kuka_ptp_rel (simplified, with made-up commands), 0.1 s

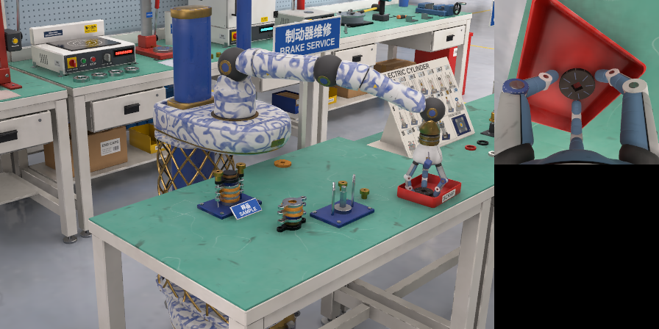R joints -12 81 33 37 -36 68 -151, 661 237 19, 0 0 -100, -100 -6 0, 64, tips 0 -40 147, 35 20 147, -35 20 147. Torso joints 580. Base. Camera 1751 -1538 848, -68 64 -35, 68 73 1

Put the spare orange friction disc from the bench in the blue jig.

PTP_REL {A1 0.12, A2 -0.66, A3 0.05, A4 0.45, A5 0.10, A6 0.26, A7 0.09}
GRIP(64.8)
